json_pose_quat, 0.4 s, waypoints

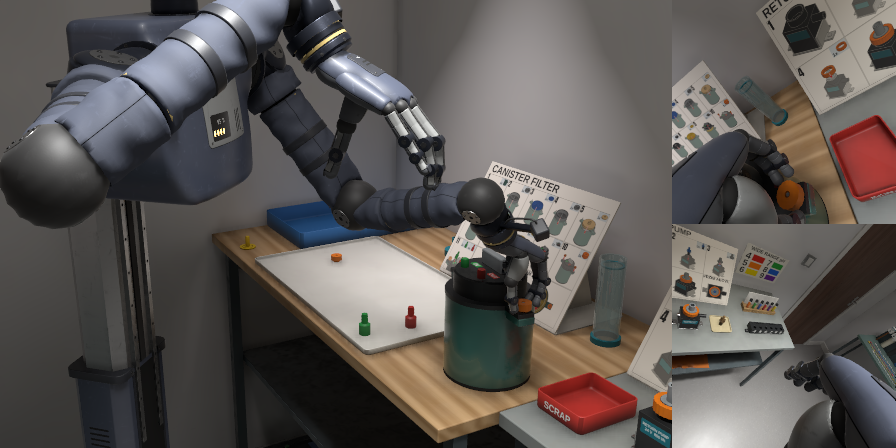R 448 -280 1361, 0 0 -100, 100 0 0, 96, tips 15 -12 123, 21 106 124, 4 106 125, -13 107 122, -28 104 102. L 582 166 1034, 0 0 -100, -55 -84 0, 34, tips 15 -22 125, 23 -72 125, 6 -71 125, -10 -40 66, -21 -39 59. Base. Camera 667 -1116 1578, -29 91 -31, 95 31 -1
{"right": {"position": [0.448, -0.280, 1.361], "rotation": [0.000, -0.707, -0.707, 0.000], "gripper": 0.096, "thumb": [0.015, -0.012, 0.123], "index": [0.021, 0.106, 0.124], "middle": [0.004, 0.106, 0.125], "ring": [-0.013, 0.107, 0.122], "little": [-0.028, 0.104, 0.102]}, "left": {"position": [0.582, 0.166, 1.034], "rotation": [0.000, 0.958, -0.286, -0.001], "gripper": 0.034, "thumb": [0.015, -0.022, 0.125], "index": [0.023, -0.072, 0.125], "middle": [0.006, -0.071, 0.125], "ring": [-0.010, -0.040, 0.066], "little": [-0.021, -0.039, 0.059]}, "base": [0.000, 0.000, 0.000]}

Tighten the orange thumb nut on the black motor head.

{"right": {"position": [0.448, -0.278, 1.361]}, "left": {"position": [0.582, 0.166, 1.035], "rotation": [0.000, 0.963, -0.269, -0.005], "gripper": 0.032, "thumb": [0.015, -0.025, 0.125], "index": [0.023, -0.070, 0.125], "middle": [0.006, -0.069, 0.125]}}
